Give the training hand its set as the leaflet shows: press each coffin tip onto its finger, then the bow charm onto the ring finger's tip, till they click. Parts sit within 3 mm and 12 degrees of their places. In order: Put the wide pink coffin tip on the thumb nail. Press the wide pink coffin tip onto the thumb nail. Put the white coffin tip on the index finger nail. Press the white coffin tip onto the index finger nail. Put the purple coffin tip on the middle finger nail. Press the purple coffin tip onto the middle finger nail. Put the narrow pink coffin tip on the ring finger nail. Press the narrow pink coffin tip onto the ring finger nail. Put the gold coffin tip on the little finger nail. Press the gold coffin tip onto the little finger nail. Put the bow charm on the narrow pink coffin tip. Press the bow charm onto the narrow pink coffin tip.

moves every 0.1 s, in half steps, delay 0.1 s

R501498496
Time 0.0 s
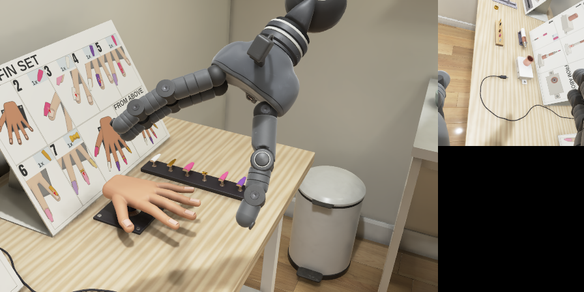C529 R495575379443561446419467548152t500408677i515590678m485590678e595441481

B500498501
B501494504
B502487509
B503480514
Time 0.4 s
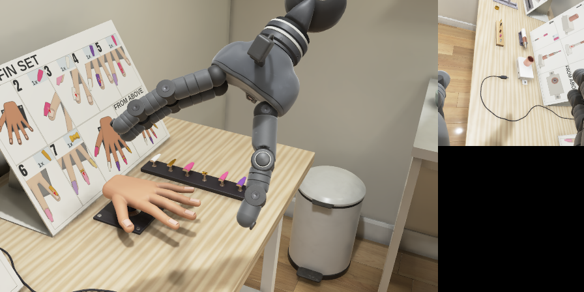C529 R496575380443561445418467547152t500408677i515590678m485590678e594441483

B504474518
R502498500 B505468522
B506463525
B508457529
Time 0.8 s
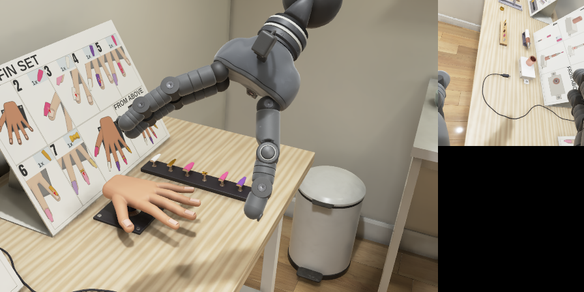C529 R498575383447561441416467542152t500408677i515590678m485590678e589441493

B509452532
B509449534
B509446537
B510443539
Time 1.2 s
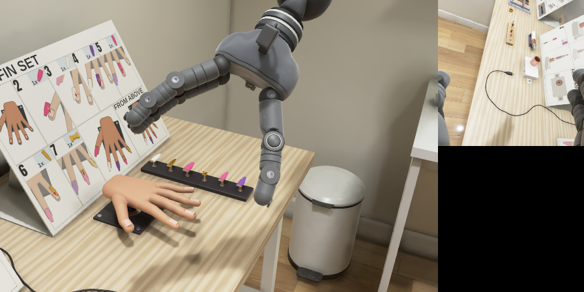C529 R500575389453561436412467533152t500408677i515590678m485590678e580441507

B511441540
B511440540
B511440541
B511440541
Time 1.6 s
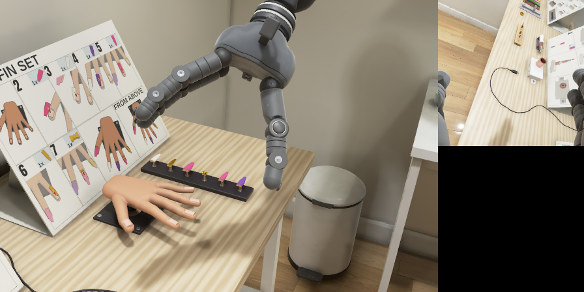C529 R502575396461561431408467523152t500408677i515590678m485590678e568441522

B511441540
B510443538
B509446536
B509449534
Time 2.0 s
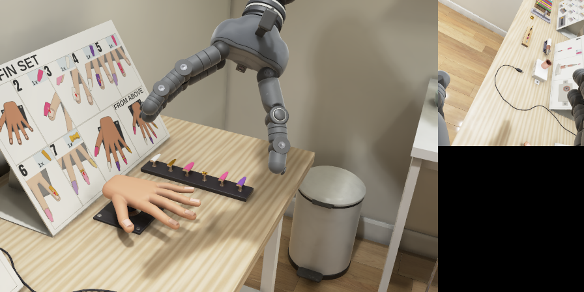C529 R504575402469561427406467512152t500408677i515590678m485590678e554441535

B508455531
B507459528
B506463525
B505469521
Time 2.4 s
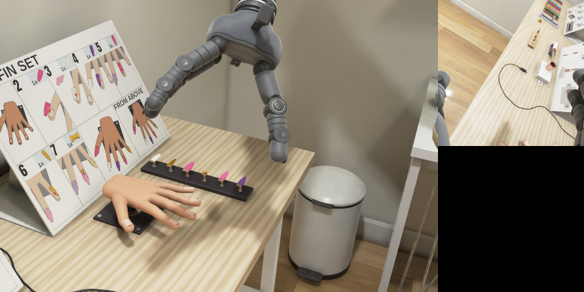C529 R504575407475561425406467504152t500408677i515590678m485590678e543441543

B504476516
B503482512
B502489507
hold
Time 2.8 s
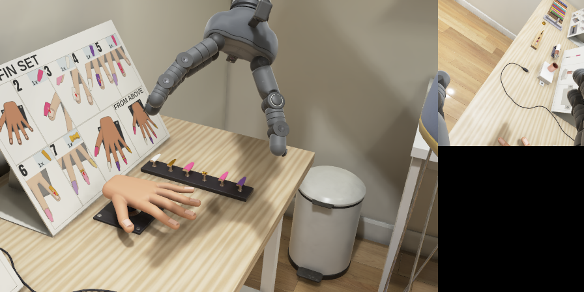C529 R504575410478561424406467501152t500408677i515590678m485590678e538441547

hold
hold
R501500515502504498500t500508500i500492500m500492500e494516531
R498504532505508495500t500512500i500488500m500488500e493528558
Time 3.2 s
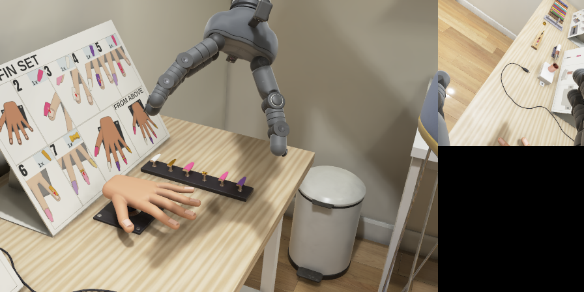C529 R504576411477562425406467501152t500410677i515588678m485588678e538442550

R495508556508514491500t500511500i500489500m500489500e497536579
R494512574512520490500t500509499i500490499m500490499e502542592
R493514590517524487500t500507499i500489499m500489499e502558613
R492520604520526483500t500506500i500496500m500496500e502578625
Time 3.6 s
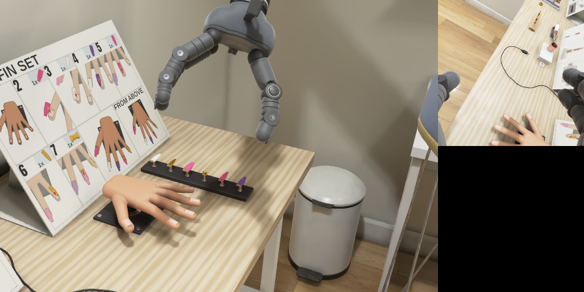C529 R502578426473569433404474512126t500424677i515573678m485573678e538451569

R488520612518528481500t500506500i500495500m500495500e502592627
R488520614518528481500t500498501e509586612
R487520608518528481500t500505502i500490501m500490501e513572590
R489518598518526481500t500502500i500499500m500499500e522544565
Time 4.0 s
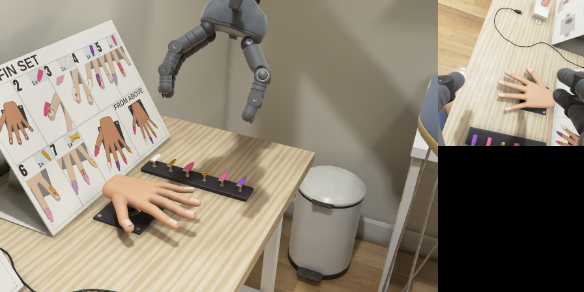C529 R499583451471580447405485528119t500426678i515567678m485567678e540469594

R492514582513520484500t500506500i500496500m500496500e528516542
R494508562511514488500t500512500i500493500m500493500e525502529
R496506542508510491500t500500499i500503500m500503500e512510521
R497506528507508493500e503520517
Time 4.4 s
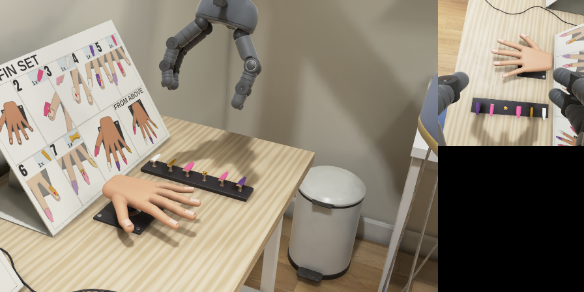C529 R498586466474586455408492538103t500436678i515562679m485562679e545471601

hold
R502498502
hold
hold
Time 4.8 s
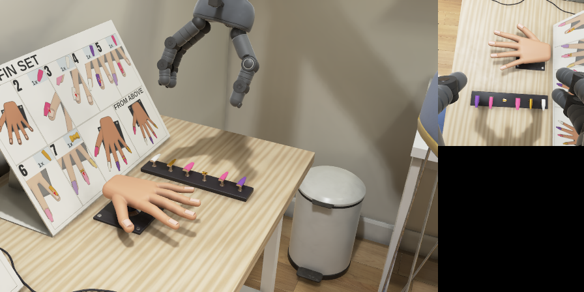C529 R497587468474587457409492540115t500431677i515568679m485568679e545473602

hold
hold
R503496496
hold
hold
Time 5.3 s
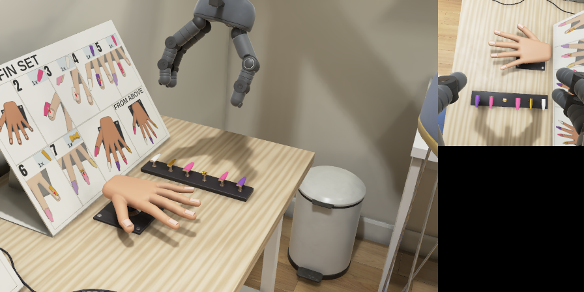C529 R498587467474587458409492540115t500431677i515568679m485568679e545472602

hold
R500512502t500509500i500493500m500493500
R498528508502502502500t500513500i500489500m500489500
R495544515504502501500
R492552519508502500500i500489500m500489500e471554511
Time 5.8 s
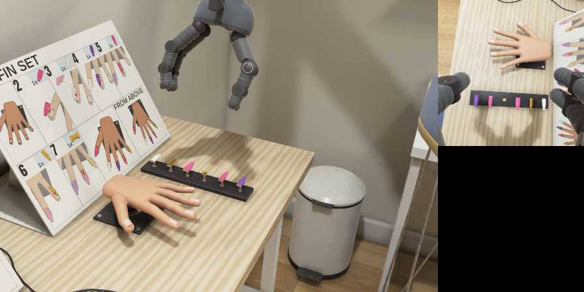C529 R497591469473587458409491540098t500440677i515561678m485561678e543476602

R492556519511504498500t500503500i500489500m500489500e465554501
R492556519513504496500t500503500i500489500m500489500e468530486
R495556517516504493500t500506500i500488500m500488500e467508469
R495556515518504491500t500507500i500488500m500488500e463502458
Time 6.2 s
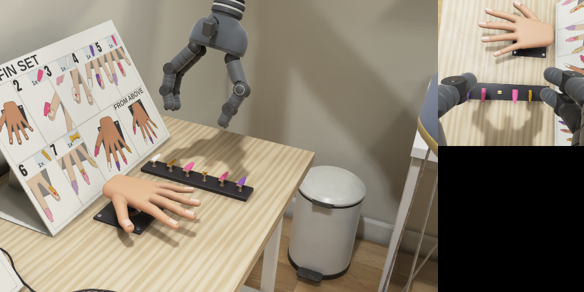C529 R495603474475591466409491541081t500445677i515549678m485549678e536482599

R493554515520504490500t500511500i500488500m500488500e459500449
R493552517521504488500t500512500i500488500m500488500e458498443
R493548515521504486500t500512500i500487500m500487500
R494546511523504486500t500512500i500487500m500487500
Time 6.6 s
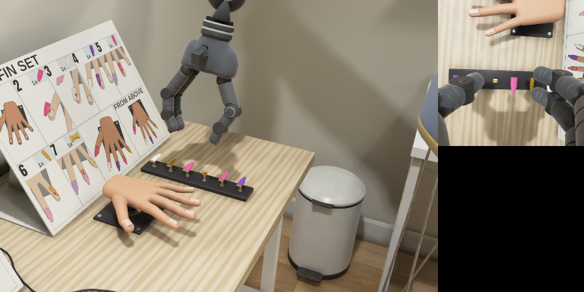C529 R493615478482596480410493543055t500457677i515535679m485535679e527481587

R494544509523504486500t500512500i500487500m500487500
R495542507521504486500t500512500i500494500m500494500
R497540507519502487500t500512500i500494499m500494499
R497536506516502489500t500502499i500496499m500496499
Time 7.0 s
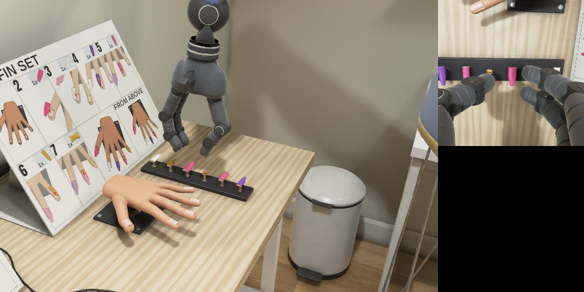C529 R492625480493600495410496544028t500471677i515522679m485522679e518482573

R499524504511500494500t500507497i500490497m500490497
R500510500t500502500i500499500m500499500
R502500500502500500500t500509498i500496498m500496498
Rt500499501i500504501m500504501
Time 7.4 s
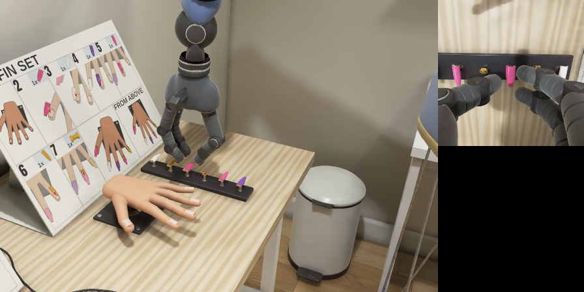C529 R491630481497600501410496544016t500478675i515516677m485516677e515484568

R502498498t500500501i500501500m500501500
Rt500504499i500497499m500497499
R503500496t500499501i500501501m500501501
R503508496t500504499i500497500m500497500
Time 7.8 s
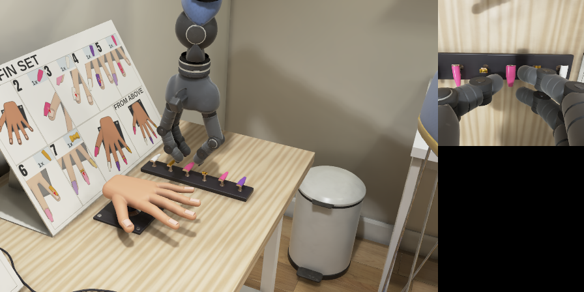C529 R491630481497600501410496544013t500481675i515516677m485516677e515484568

R502518498500502500500t500498501i500504501m500504501e493512495
R502522498t500499501i500503501m500503501
R500518498
R500510498e493524507
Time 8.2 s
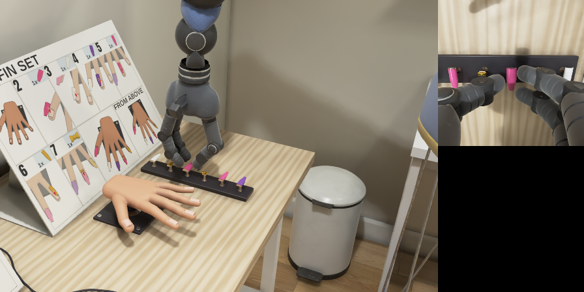C529 R491635481497600502411497545016t500480676i515518678m485518678e513486567

R502504498e495526515
R502500498e496522509
hold
hold
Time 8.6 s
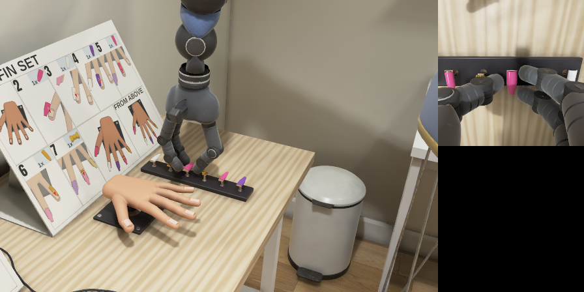C529 R491636481497600501411496545017t500479677i515519678m485519678e513489568

hold
Rt500505500i500495500m500495500
hold
Rt500505500i500495500m500495500
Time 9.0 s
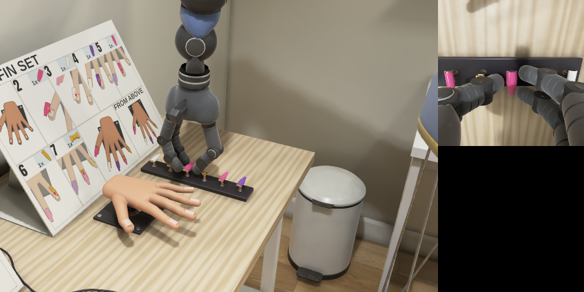C529 R491636481497600502411496545014t500481677i515517678m485517678e513489568

Rt500505500i500499500m500494500
Rt500501499i500498499m500499499
Rt500502499i500497499m500499499
hold
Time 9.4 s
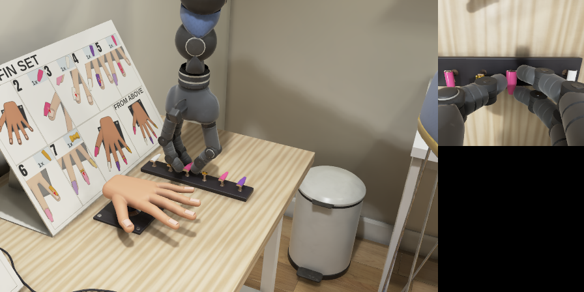C529 R491636481497600502411496545010t500483677i515516679m485514679e513489568

hold
hold
R503484496498502502500
R501470494491506504500
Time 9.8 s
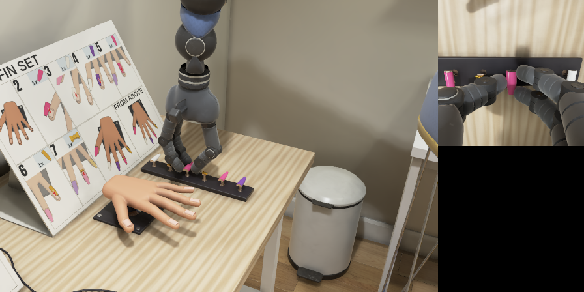C529 R491636481497600501411496545010t500483677i515516679m485515678e513489569

R498460489482512511500
R497458483477518516500
R496458477471526521500
R494460470467532524500
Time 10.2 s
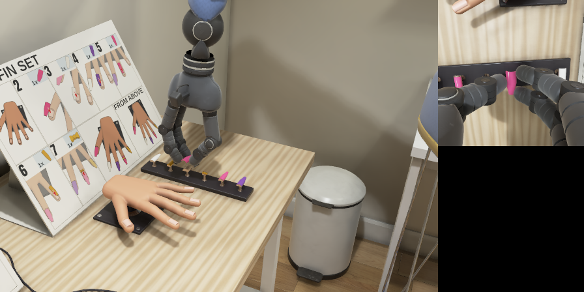C529 R490628478488599489416496555009t500483677i515515678m485515678e520489582

R491464464468538528500e524524556
R490468459472542527500e505512515
R490474449479548524500e478500465
R487480442486552522500e453498419
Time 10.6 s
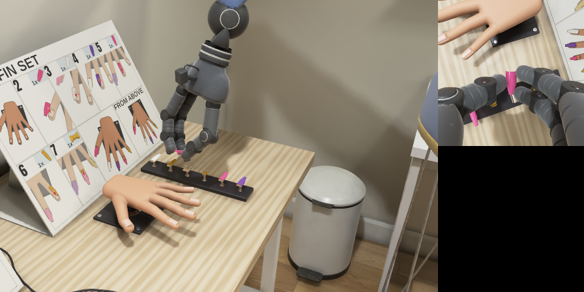C529 R487621471464590476437496577009t500483677i515515678m485515678e520491584

R487486442491552517500
R486492446496550509500
R487494451499550506500
R486494448497552504500
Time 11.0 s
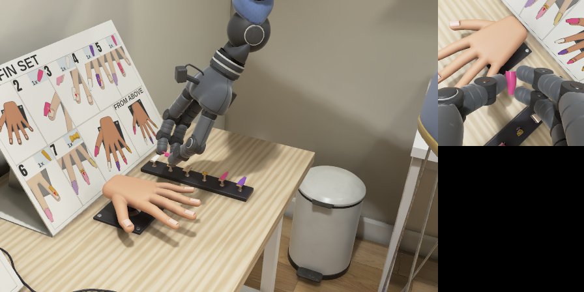C529 R483618460449585487470496595009t500483677i515515678m485515678e510485556

R484496444496556501500e471480346
R481498441496560499500e477488349
R478498437493564497500e484498360
R476500434491566494500e493494370
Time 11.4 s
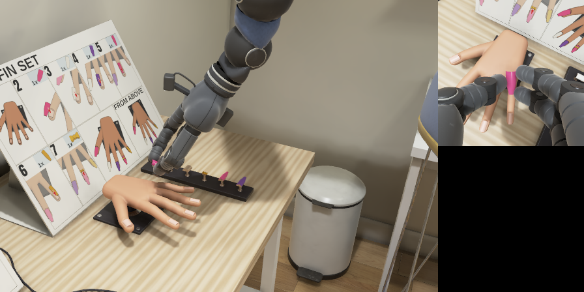C529 R479618449448585505511501599009t500483677i515515678m485515678e505482526

R477502432489566492500e509474371
R476502436489564486500e509484402
R477504442486558477500e495518452
R477506451483550470500
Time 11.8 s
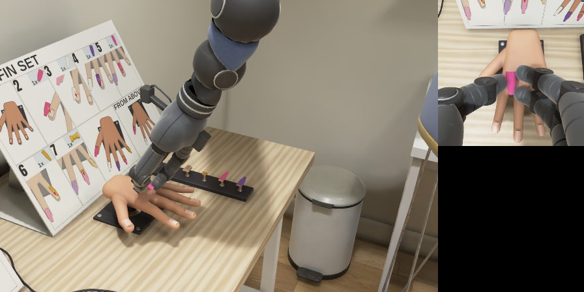C529 R474619435462590520556505583009t500483677i515515678m485515678e506480506

R479512459482544468500
R482514466480536466500
R487516473480530468500
R490516480483524474500
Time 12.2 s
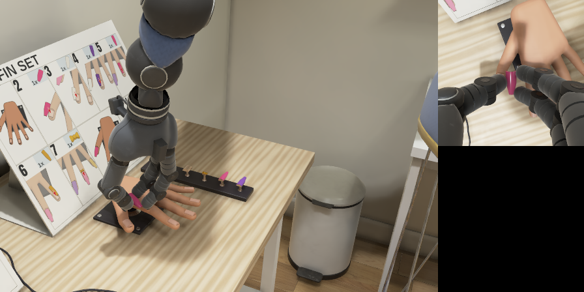C529 R470622427491598515579497561009t500483677i515515678m485515678e500492510

R495520485485516481500
R496518489489512486500
R499512494
R501506496
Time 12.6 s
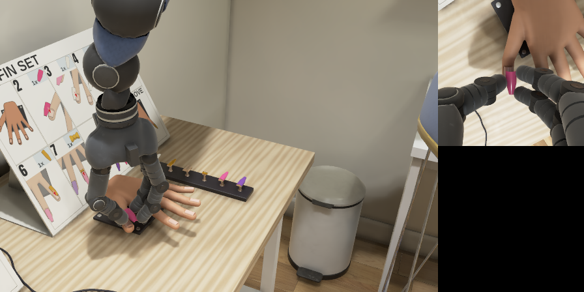C529 R469627424506600507585491552009t500483677i515515678m485515678e498499514

hold
R502498498500500500500
R502498500
hold
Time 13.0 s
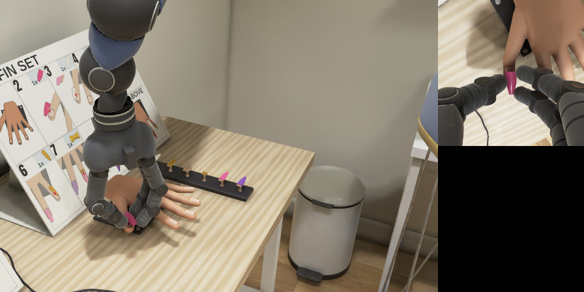C529 R469627424506600506585491552009t500483677i515515678m485515678e498500514

hold
R501504496502502500500
R499510496504504503500
R501512496502504502500
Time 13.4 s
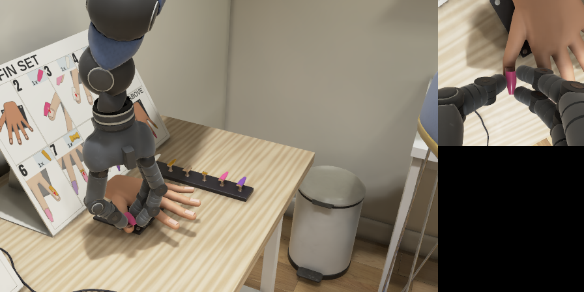C529 R469628424506600507586491551009t500483677i515515678m485515678e497501513

R500508498
R502504500
R502502498
hold
